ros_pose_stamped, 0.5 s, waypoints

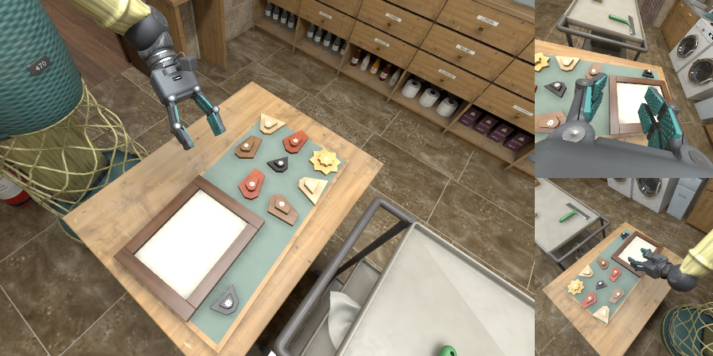R 708 -57 220, 68 -43 -59, -50 -86 5, 64. Camera 944 -376 676, -13 51 -85, 93 36 7
pose: {position: {x: 0.7082, y: -0.0568, z: 0.2198}, orientation: {x: 0.864, y: -0.219, z: 0.431, w: 0.141}}
gripper: {position: 0.0636}

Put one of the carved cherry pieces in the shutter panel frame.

pose: {position: {x: 0.8059, y: -0.0174, z: 0.1523}, orientation: {x: 0.942, y: 0.013, z: 0.334, w: 0.001}}
